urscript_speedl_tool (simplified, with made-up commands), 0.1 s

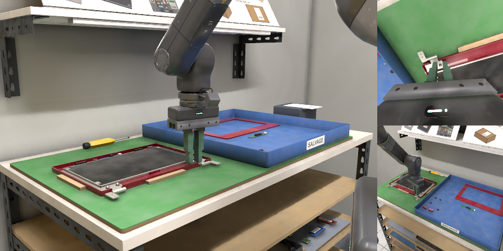R 11 236 807, 0 100 0, -86 0 -51, 13. Base. Camera 1064, 0 20 98, 100 0 0

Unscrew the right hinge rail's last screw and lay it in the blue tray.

speedl(in_tool([-0.005, 0.000, -0.021, 0.00, 0.01, 0.47]), a=5)
rq_move(225)
set_base([0.000, 0.000, 0.00])
